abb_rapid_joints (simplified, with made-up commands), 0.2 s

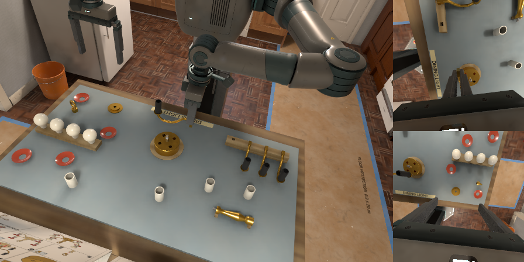R joints 97 58 -81 132 -78 98 -105, 445 -275 253, 0 0 -100, 0 -100 0, 128. L joints 89 29 -93 119 -93 84 6, 496 67 133, -1 -6 -100, 100 10 -1, 10. Torso joints 787. Base. Camera 1111 212 757, -67 -13 -73, -30 95 10
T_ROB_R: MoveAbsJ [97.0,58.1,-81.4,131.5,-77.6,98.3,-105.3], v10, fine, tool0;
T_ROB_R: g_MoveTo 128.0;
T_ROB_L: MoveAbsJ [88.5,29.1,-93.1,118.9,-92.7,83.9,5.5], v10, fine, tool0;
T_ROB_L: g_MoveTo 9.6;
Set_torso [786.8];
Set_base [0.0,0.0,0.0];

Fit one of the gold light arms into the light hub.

T_ROB_R: MoveAbsJ [96.3,58.2,-81.7,131.8,-78.4,97.8,-105.3], v20, fine, tool0;
T_ROB_L: MoveAbsJ [87.4,24.6,-93.4,114.6,-94.0,82.2,-13.2], v200, fine, tool0;
T_ROB_L: g_MoveTo 0.4;
Set_torso [792.9];
Set_base [0.1,-0.1,0.0];
